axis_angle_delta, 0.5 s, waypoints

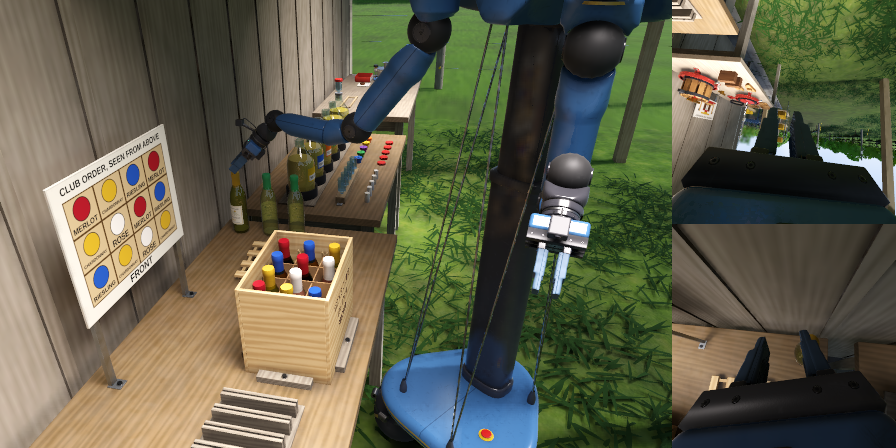R 382 -812 279, 57 -41 -71, -58 -81 -1, 44. L 443 391 434, 71 34 -62, -43 90 -1, 20. Base. Camera 1138 699 922, -55 -69 -47, -77 63 -2

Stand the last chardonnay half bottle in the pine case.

right position: -1.2 -3.5 -0.1; rotation: -0.05 0.05 -1.00 4.2
left position: 0.0 0.0 0.0
base: 0.0 0.0 0.0
